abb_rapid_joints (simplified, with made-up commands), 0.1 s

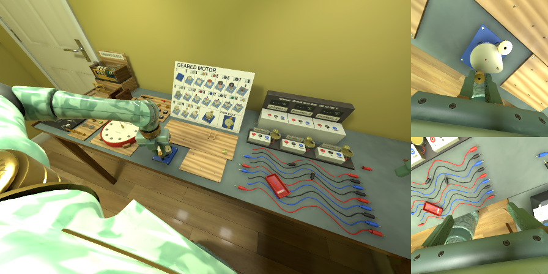R joints 96 57 -75 90 135 -129 80, 519 -355 232, 0 0 -100, 0 -100 0, 110. L joints 98 83 -113 127 100 -85 104, 345 371 59, -1 0 -100, 54 -84 0, 20. Torso joints 307. Base. Camera 147 39 533, 58 33 -74, 49 -87 0
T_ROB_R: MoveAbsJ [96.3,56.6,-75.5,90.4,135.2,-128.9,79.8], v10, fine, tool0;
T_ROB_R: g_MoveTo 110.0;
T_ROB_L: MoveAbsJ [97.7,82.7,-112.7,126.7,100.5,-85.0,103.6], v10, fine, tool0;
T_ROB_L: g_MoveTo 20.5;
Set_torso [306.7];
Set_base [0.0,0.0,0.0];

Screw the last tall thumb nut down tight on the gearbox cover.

T_ROB_R: MoveAbsJ [96.2,56.6,-75.5,90.4,135.1,-128.8,79.8], v10, fine, tool0;
T_ROB_L: MoveAbsJ [100.3,82.6,-115.4,126.7,100.5,-84.8,74.6], v150, fine, tool0;
T_ROB_L: g_MoveTo 0.4;
Set_base [0.1,0.0,0.0];
